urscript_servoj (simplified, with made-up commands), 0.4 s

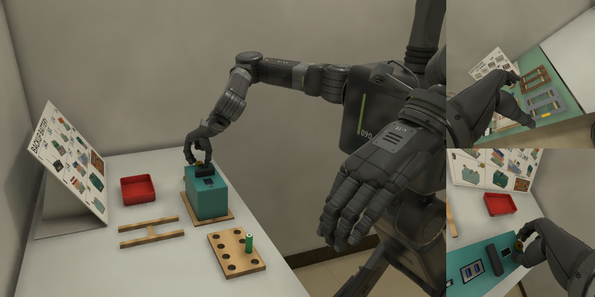R joints 93 70 -101 124 52 -97 113, 400 -371 122, 0 0 -100, 54 -84 0, 36, tips 14 21 124, 23 72 125, 6 72 125, -10 41 67, -21 39 59. L joints 88 63 -51 119 77 -101 49, 418 282 340, 0 0 -100, -100 0 0, 96, tips 15 12 123, 21 -106 124, 4 -106 125, -13 -107 122, -28 -104 102. Torso joints 357. Base. Camera 751 561 627, -38 -82 -42, -91 42 0
right: servoj([1.6186, 1.2205, -1.7661, 2.1720, 0.9012, -1.6902, 1.9661])
right: rq_move(161)
right: set_thumb([0.014, 0.021, 0.124])
right: set_index([0.023, 0.072, 0.125])
right: set_middle([0.006, 0.072, 0.125])
right: set_ring([-0.010, 0.041, 0.067])
right: set_little([-0.021, 0.039, 0.059])
left: servoj([1.5437, 1.0949, -0.8857, 2.0701, 1.3402, -1.7640, 0.8480])
left: rq_move(0)
left: set_thumb([0.015, 0.012, 0.123])
left: set_index([0.021, -0.106, 0.124])
left: set_middle([0.004, -0.106, 0.125])
left: set_ring([-0.013, -0.107, 0.122])
left: set_little([-0.028, -0.104, 0.102])
set_torso([0.357])
set_base([0.000, 0.000, 0.0000])

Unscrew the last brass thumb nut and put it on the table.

right: rq_move(205)
right: set_thumb([0.015, 0.030, 0.124])
right: set_index([0.023, 0.063, 0.125])
right: set_middle([0.006, 0.063, 0.125])
right: set_little([-0.022, 0.039, 0.059])
set_base([0.000, 0.000, -0.0001])
